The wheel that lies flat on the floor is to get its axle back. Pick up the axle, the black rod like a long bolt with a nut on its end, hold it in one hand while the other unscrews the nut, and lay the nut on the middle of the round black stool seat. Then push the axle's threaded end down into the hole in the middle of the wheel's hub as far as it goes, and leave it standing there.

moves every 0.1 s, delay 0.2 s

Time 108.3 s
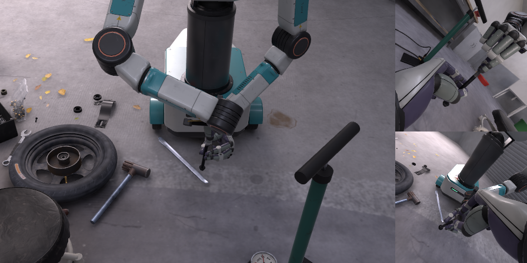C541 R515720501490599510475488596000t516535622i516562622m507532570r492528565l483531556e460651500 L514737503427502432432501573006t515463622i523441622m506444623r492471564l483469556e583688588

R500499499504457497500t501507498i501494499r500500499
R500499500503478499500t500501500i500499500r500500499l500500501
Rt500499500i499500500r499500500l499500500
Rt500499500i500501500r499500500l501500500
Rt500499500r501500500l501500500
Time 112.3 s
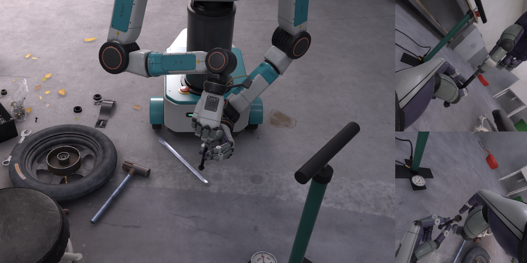C541 R515719500489599510481508402014t515524622i515570623m506536586r492531578l482532570e449684550 L515737503427502432432501573006t515463622i524441622m506444624r492471564l483469556e583688588

R500499500500505502500
hold
hold
Rt500502500i500496500
Rt500506500i500494499
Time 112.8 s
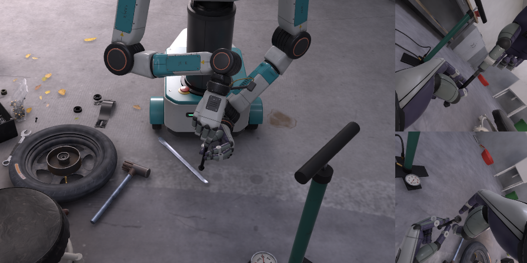C541 R515719500487599510474507404014t515525622i515570623m506536586r492531578l482532571e452685550 L515737503427502432432501574006t515463622i524441622m506444624r492471564l483469556e583688588

Ri500494499
Rt500504500
Rt500504500i500501500
Rt500504500
Rt500504500
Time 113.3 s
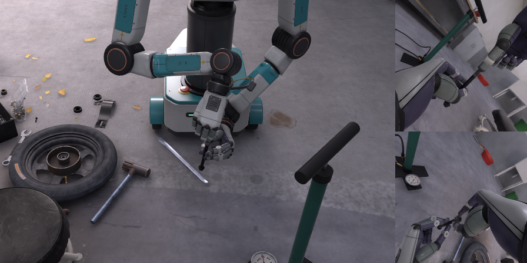C541 R515719500487599510474507404004t515531622i516564622m506536586r492531578l482532571e452685550 L515737503427502432432501574006t515463622i524441622m506444624r492471564l483469556e583688588

Ri500498500
Rt500501499i500501500
Rt500505498i501500500m501500499r500499498l501500499
Rt501509496i501496499m501498496r500499496l501499496
Rt501511496i501493498l502499496
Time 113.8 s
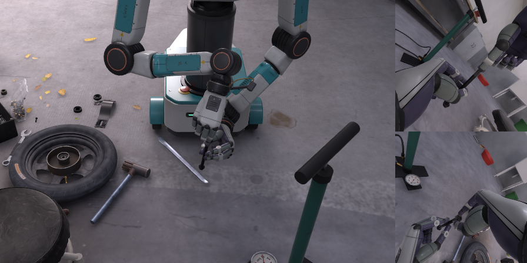C541 R515719500487599510474507404002t515534622i516565622m506536586r492531578l482532571e452685550 L515737503427502432432501574006t515463622i524441622m506444623r492471564l483469556e583688588

R500500500501494499500t501509497m500498496r500499496l502499496
R500500500503476497500i501493499m500498496r500499496l502500496
R500499499505459496500t501507498m500498496r500499496l501499496e457482486
R500499500507452495500m500499496r500499496l501499496
R500499501507451494500t501508497i501491498m500499496r500499496l500499496
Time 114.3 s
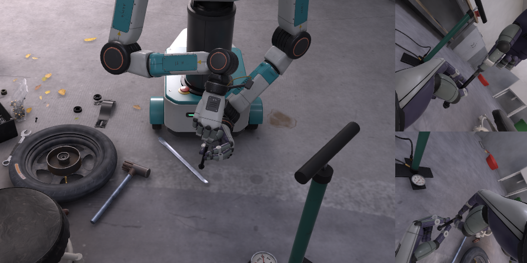C541 R515719500487599511498510401000t516537621i516565622m507533580r492530573l484531564e443682547 L515737503427502432432501574006t515463622i524441622m506444623r492471564l483469556e583688588

R500499501507450494500t500509497m500499496r500499496e459468475
R500499500507450494500m500499496r500499496l500500498
R499499499507451494500m500499496r500499496l501501498
R499499500507451494500
R499499500507451494500t501509497m500500497r500500497l500501499
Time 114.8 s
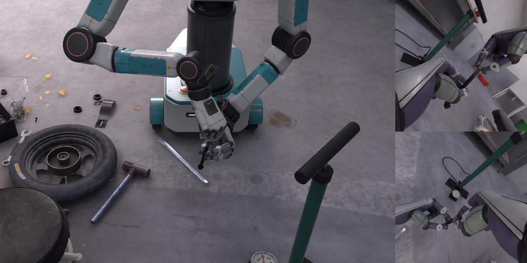C541 R516719500486598510579517441000t515537621i516564622m507532574r492528567l483530559e424665534 L515737503427502432432501573006t515463622i524441622m506444623r492471564l483469556e583688588

R500499499507451494500
R500499499508451494500
R500499499508450494500
R500499500507450494500m500501499r500501498
R501499500507450495500
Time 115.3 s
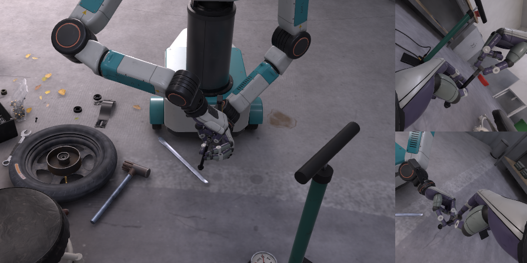C541 R515719500487599510595510529000t515537621i516564622m507532571r492528565l483531557e429656517 L514737503427502432432501573006t515463622i524441622m506444623r492471564l483469556e583688588

R501499500507451495500
R501499500507451495500
R500499501506450495500
R501499500506450496500
R501499499506450496500e543485480
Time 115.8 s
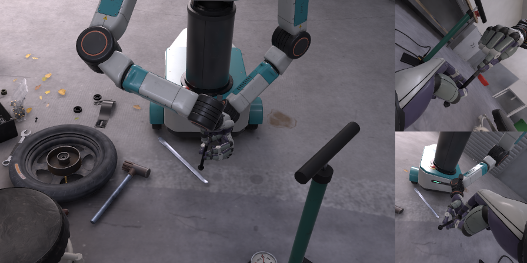C541 R515719500488599511534494594000t515537621i516564622m507533570r493529564l483531556e450655506 L514737503426502432432501574006t515463622i524441622m506444624r492471564l483469556e583688588

R501499500506450496500e540477479
R500499499506451496500e537475482
R500499500506451495500e534475485
R499499500506451495500
R499499500506451496500e521486494
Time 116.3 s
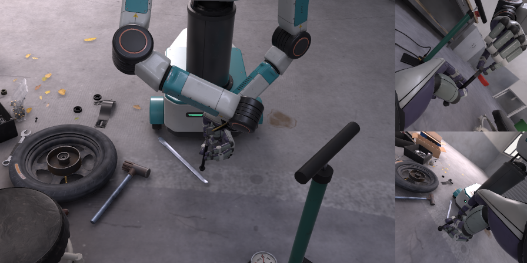C541 R516719500488599510444484582000t515537621i516564622m507533570r493529564l483531556e470644496 L515737503427502432432501573005t515463622i524441622m506444624r492471564l483469556e583688588

R500500501507452496500
R501498500506458496500
R501497500503476497500e506488495
R500497500501492499500
R500498500
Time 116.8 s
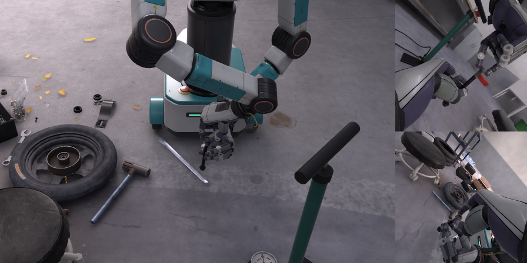C541 R516719500487599511401486509000t515537621i516564622m507533570r493529564l483531556e478637493 L514737503427502432432501573005t515463622i524441622m506444624r492471564l483469556e583688588

hold
Lt502489496i499505499m500508496
hold
hold
hold
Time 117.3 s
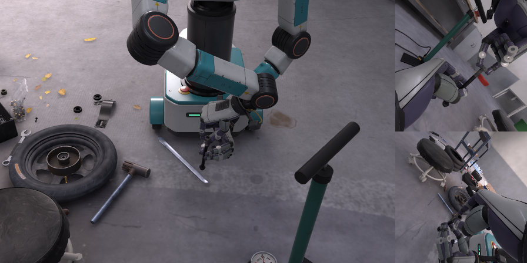C541 R516718500487599511401486508000t515537621i516564622m507533570r493529564l483531556e478637493 L515737503427502432432501574005t515463622i523442622m507445623r492471564l483469556e583688588

hold
R499500501
hold
hold
R501497500
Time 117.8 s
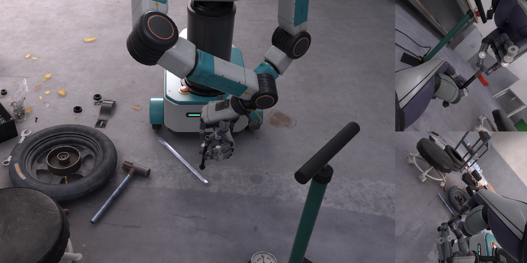C541 R515718500487599511401486508000t515537621i516564622m507533570r493529564l483531556e478637493 L515737503427502432432501574005t516464622i523442622m507445623r492471564l483469556e583688588

R501494500
R501491499
R501489499e501490496
R502485498e504483494
R501482498500502500500e504479493
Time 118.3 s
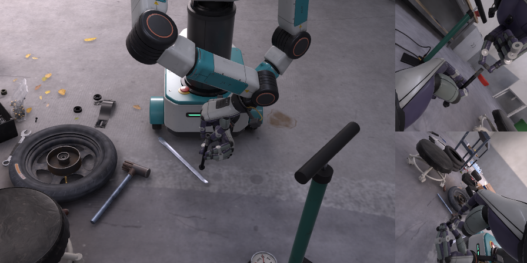C541 R516714500487599511401486508000t515537621i516564622m507533570r493529564l483531556e478634492 L515737503427502432432501573005t516464622i523442622m507445623r492471564l483469556e583688588

R494481495499508501500e495482494
R486483491498517502500e483489495
R476488488496529503500e471495497
R469494487495539504500e462500500
R466497486494544505500e457502502
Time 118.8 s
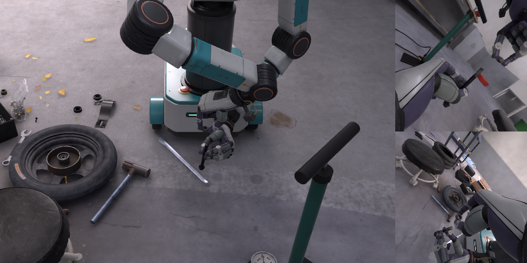C541 R510706496487599511407485533000t515537621i516564622m507533570r493529564l483531556e471626489 L515737503427502432432501574005t516464622i523442622m507445623r492471564l483469556e583688588

R466500486495544505500e456502504
R466501486495544505500e455500507
R465501486494544505500e454499510 L500499500501500502500
R465501486494544505500e453498513 L500500500507500509500
R465502487494544504500e454498516 L500501501514500517500
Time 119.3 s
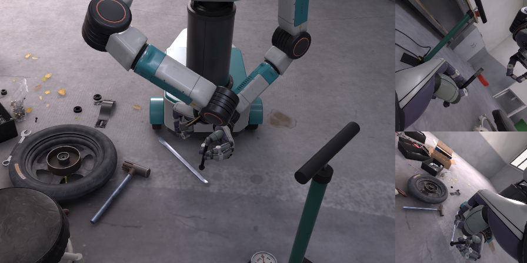C541 R492706488487599511464485592000t515537621i516564622m507533570r493529564l483531556e447627492 L515737503427502432432500573005t516464622i523442622m507445623r492471564l483469556e583688588

R466502486494544504500e453501521 L500501501518499521500
R466502486494543505500e454501524 L500501501518499522500
R466503487494543505500e456497525 L500500500518499522500
R466502487494544504500e458494527 L500500500518499522500
R465502487494544504500e460493530 L499500501518499522500
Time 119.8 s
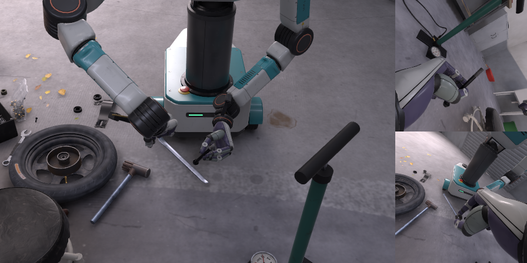C541 R473708481487598511546496589000t515537621i516564622m507533570r493529564l483531556e423626504 L515738503428496431440453565005t516464622i523442622m507445623r492471564l483469556e586687593

R465503487494543505500e463493532 L500500502518500522500
R465503486494544505500e466492532 L499500500517500522500
R465504486494544504500e469492533 L499501500517499521500
R465504487493544504500e472491533 L499500500518499521500
R466505487493544505500e476490531 L499500501518500522500
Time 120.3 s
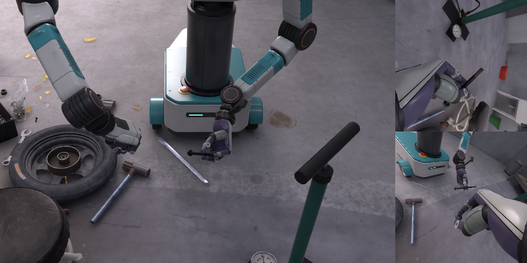C541 R454710474487598512596510525000t515537621i516564622m507533570r493529564l483531556e404622520 L514738503432491427467415541005t516463622i523442622m507445623r492471564l483469556e589685597

R467506486494543504500 L500500500518500522500
R468506484494543503500 L501501500518499521500t500488496i499503499
R468506485493544502500 L501500500518499521500
R468507486493543501500 L500500501517499522500e523494475
R472507489494537500500 L500500500515500519500
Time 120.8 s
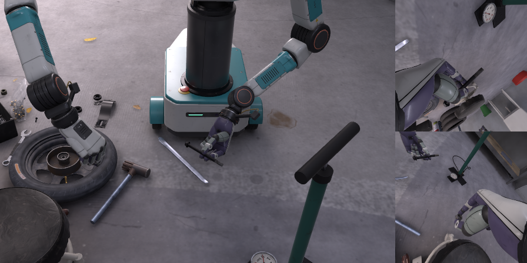C541 R435713466489599511581515444000t515537621i516564622m507533570r493529564l483531556e394618535 L514738503437490423506401508005t515463622i523442622m507444623r492471564l483469556e600683588

R477505490494531500500t502508497 L501501500513500515500e517494477
R479505491495528500500 L500500500512500514500
R479505492495528499500e497508510 L500500500511500514500e511495483
R478506492495530499500e498515513 L499499500511500514500
R477505491495531500500e499518512 L499499500512500515500
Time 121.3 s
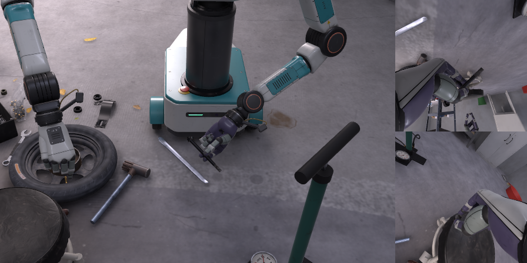C541 R422717460495600505534507406000t516537621i516564622m507533570r493529564l483531556e391618541 L514738503441491420536408484005t515463622i523442622m507444623r492471564l483469556e609680577

R473505489494536500500e501521510 L499500501514500518500
R469508488494541500500e504523505 L500500501516500520500e502499497
R466508487493543500500e507521498 L500498500517500521500
R465508486493540500500 L499501502518500522500e492504508
R467508486496526500500 L499500500518499522500e485507514
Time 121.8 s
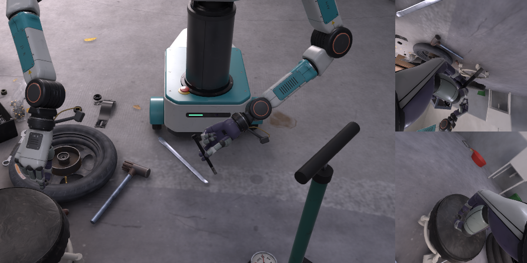C541 R407720454497600497467497406000t516537621i516564622m507533570r493529564l483531556e393629544 L514738503444495417564433461005t516463622i523442622m507444623r492471564l483469556e611679574

R468507487 L499500501518499522500e482508515
R471506488500502501500 L500500500518499522500e482508511
R475506489 L500500500517499521500e481508509
R485503493 L500499500511499514500
hold
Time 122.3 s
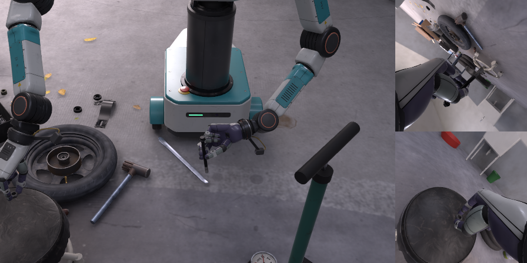C541 R390724447497600495446494416000t516537621i516564622m507533570r493529564l483531556e396633540 L514739503446501416583480447005t516463622i523442622m507444623r492471564l483469556e602683580

R500499499 L501499500
R500500500499501500500
hold
R500499500
hold
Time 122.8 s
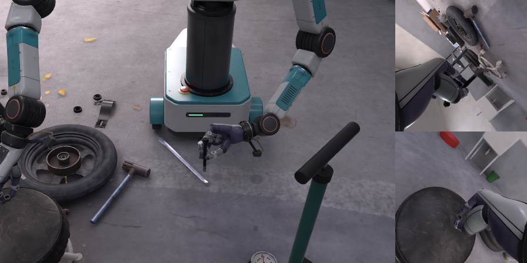C541 R389725447496600494445493417000t516537621i516564622m507533570r493529564l483531556e397634539 L514739503447502415584486447005t516463622i523442622m507444623r492471564l483469556e600684581

Rt500508497
R499504497
R495513491
R492520487
R491522486500499500500 Li500502499
R493521487500499501500
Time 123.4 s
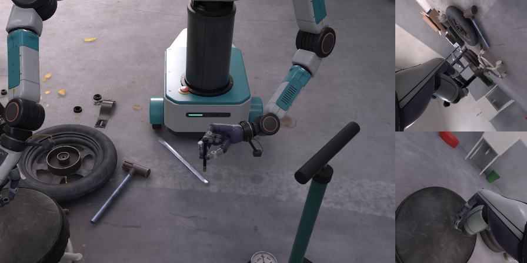C541 R387730443497600494445493417000t515537621i516564622m507533570r493529564l483531556e400638535 L514739503447502415584486447005t516463622i523442622m507444623r492471564l483469556e600683581

R495520490
R497518494
R498513498
R499509500
R500507500
